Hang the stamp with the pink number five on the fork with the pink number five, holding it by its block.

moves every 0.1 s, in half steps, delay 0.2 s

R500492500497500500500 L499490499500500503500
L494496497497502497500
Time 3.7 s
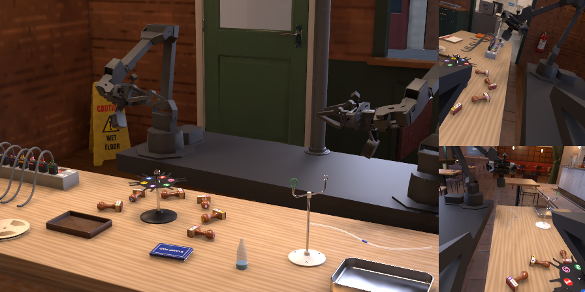C516 R455599717585507448453465419066 L567597662411508546546501589066

L484502493496506490492
L459520482494510477500
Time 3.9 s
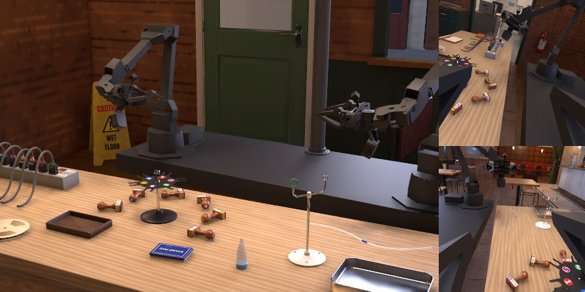C516 R455599717585507448453465419066 L567597662411508546546501589066

L423538467491514463500
L396560454488516455500
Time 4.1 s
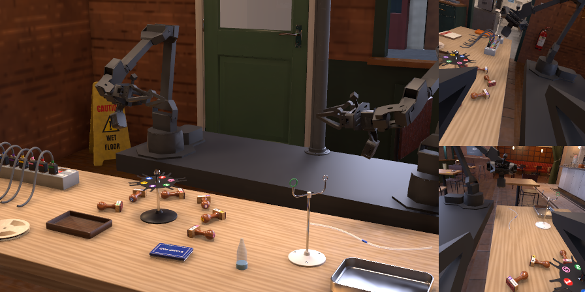C516 R455599717585507448453465419066 L566598662413512547547499588058

L378576447485514455500
L372584445481510459500
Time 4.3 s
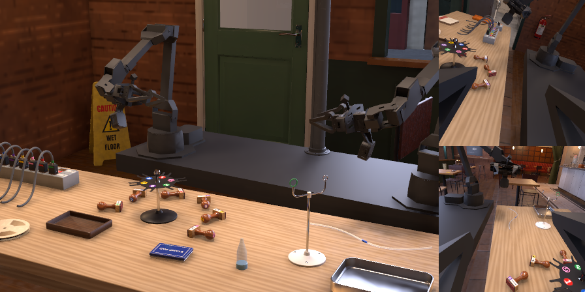C516 R455599717585507448453465419066 L560602659417522550551495586058

L371586443478506462500
L369584445478502465500
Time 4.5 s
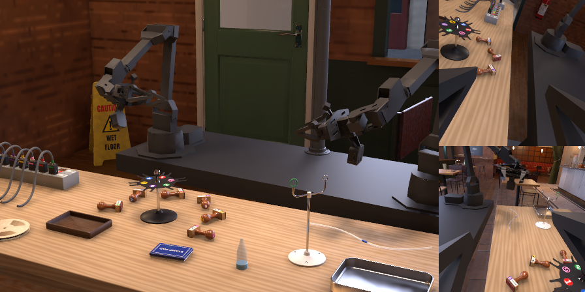C516 R455599717585507448453465419066 L551609655423535553553490584058

L367582445476500468500
L367582445474498472500
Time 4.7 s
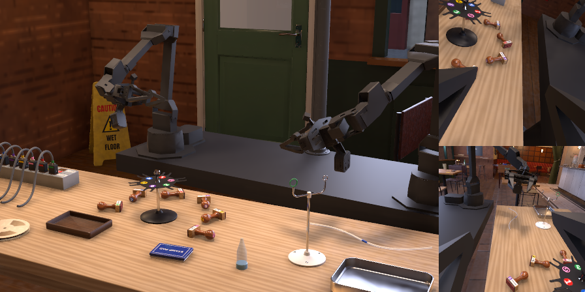C516 R455599717585507448453465419066 L541617651428546552553488584058

L365582443471498475500
L365584440472496478500
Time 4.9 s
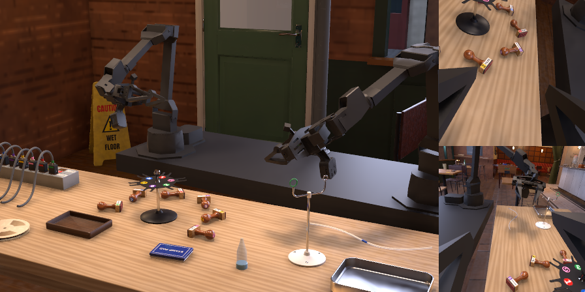C516 R455599717585507448453465419066 L531625647433556549552487585058

L365584440470494482500
L368582443469492486500
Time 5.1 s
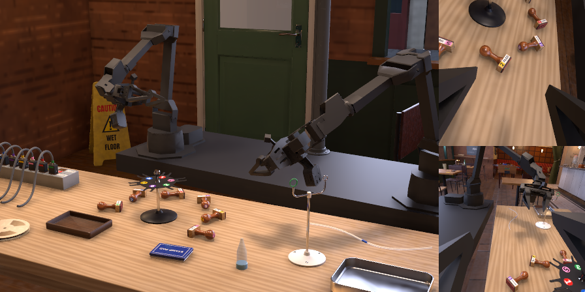C516 R455599717585507448453465419066 L521633643438565545550488586058

L371580449466490489500
L378572459467490493500
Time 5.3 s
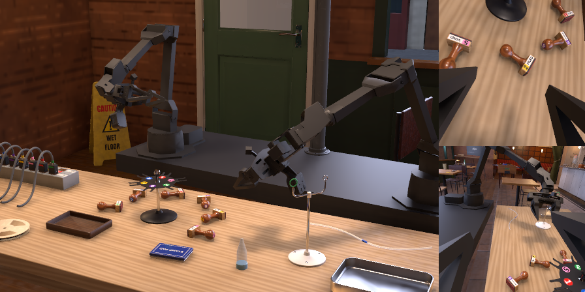C516 R455599717585507448453465419066 L511641638442572539547491588058

L388564469470490496500
L409546478475492500500
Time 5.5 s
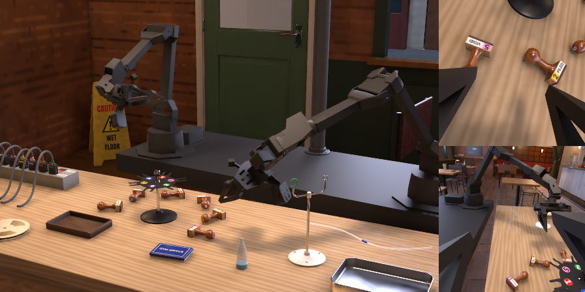C516 R455599717585507448453465419066 L501649634444577531544496590058

L432528487480494503500
L455506492486496506500
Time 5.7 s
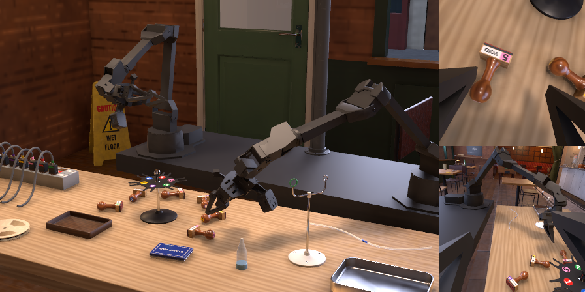C516 R455599717585507448453465419066 L493656632446581523541501591058

hold
hold
